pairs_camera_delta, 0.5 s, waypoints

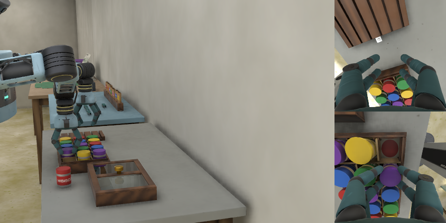R -365 138 1588, 1 98 20, -96 6 -26, 28, tips 19 -22 131, 19 23 131, -19 23 131, -19 -22 131. L -345 45 1863, 2 98 19, 100 0 -8, 43, tips 19 29 131, 19 -30 131, -19 -29 131, -19 29 131. Base. Camera 502, -1 -98 -19

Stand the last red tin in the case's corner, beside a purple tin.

R: position x=+19 y=-32 z=-47 rotation rx=+0.1 ry=+11.3 rz=+1.9 grip=+15 thumb thumb_x=+0 thumb_y=-8 thumb_z=+0 index index_x=+0 index_y=+7 index_z=+0 middle middle_x=+0 middle_y=+8 middle_z=+0 ring ring_x=+0 ring_y=-7 ring_z=+0 | L: position x=+0 y=+8 z=-39 grip=+1 thumb thumb_x=+0 thumb_y=+0 thumb_z=+0 index index_x=+0 index_y=+1 index_z=+0 middle middle_x=+0 middle_y=+0 middle_z=+0 ring ring_x=+0 ring_y=+0 ring_z=+0 | base forward=+0 left=+0 turn_left=-0.1
